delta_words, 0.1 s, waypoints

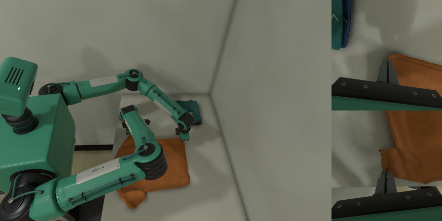R -163 911 666, -3 99 17, 6 17 -98, 3. L 131 961 668, 0 98 18, 13 18 -98, 2. Base. Camera 1018, 3 73 68, 100 -4 0

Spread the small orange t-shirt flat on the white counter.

R left 2 up 20 near 27 tipaway 1 ccw 2 close 2 L right 3 up 8 near 13 tipaway 4 close 2 B500500500
